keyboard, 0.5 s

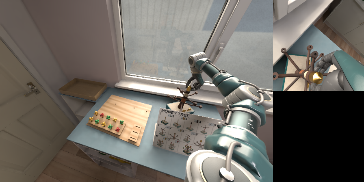R 404 428 549, -31 95 7, 92 32 -23, 26, tips 15 27 124, 24 67 125, 6 68 125, -11 43 56, -22 42 51. Base. Head -30 40. Camera 1615, 0 64 77, 100 0 0

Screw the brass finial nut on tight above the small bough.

> a2 w1 q50 j1 z8 thumb -1 -6 1 index 0 5 0 middle 0 5 1
